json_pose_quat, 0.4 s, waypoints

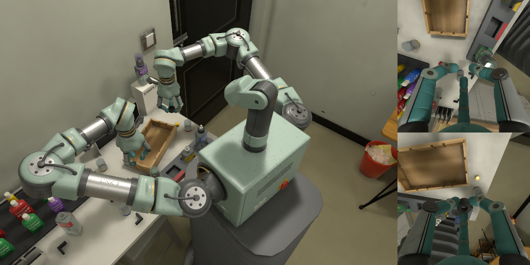R 492 -32 1077, 0 0 -100, -15 -99 0, 22, tips 0 -17 147, 16 10 147, -19 11 146. L 361 220 1087, 0 -1 -100, -47 -88 1, 24, tips 0 20 147, 17 -10 146, -17 -10 146. Base. Camera -264 428 1958, 50 -40 -77, -64 -77 -2
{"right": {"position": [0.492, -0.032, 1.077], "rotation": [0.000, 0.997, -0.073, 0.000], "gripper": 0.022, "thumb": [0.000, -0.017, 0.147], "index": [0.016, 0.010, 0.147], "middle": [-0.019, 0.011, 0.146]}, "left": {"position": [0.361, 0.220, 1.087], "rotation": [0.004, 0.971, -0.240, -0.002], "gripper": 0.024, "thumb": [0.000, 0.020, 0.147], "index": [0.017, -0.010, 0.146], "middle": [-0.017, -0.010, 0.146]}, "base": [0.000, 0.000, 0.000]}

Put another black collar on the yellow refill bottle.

{"right": {"position": [0.444, -0.019, 1.082], "rotation": [0.001, 0.934, 0.357, 0.001], "gripper": 0.007, "thumb": [0.000, -0.003, 0.140], "index": [-0.002, -0.001, 0.137], "middle": [-0.003, 0.001, 0.139]}, "left": {"position": [0.361, 0.221, 1.087], "thumb": [0.000, 0.020, 0.146], "index": [0.018, -0.010, 0.147], "middle": [-0.017, -0.009, 0.146]}, "base": [0.000, 0.000, 0.001]}
